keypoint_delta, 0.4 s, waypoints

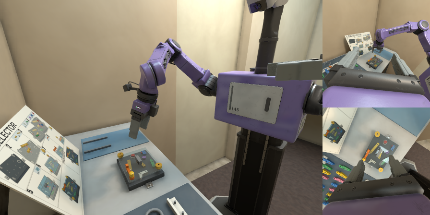R -87 246 505, -28 95 10, 34 0 94, 70. L 232 27 309, -89 9 45, 45 3 89, 94. Base. Camera 429, -1 31 95, 100 2 0

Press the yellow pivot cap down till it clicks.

R526508544501490468435489479 L500501500 B500500500
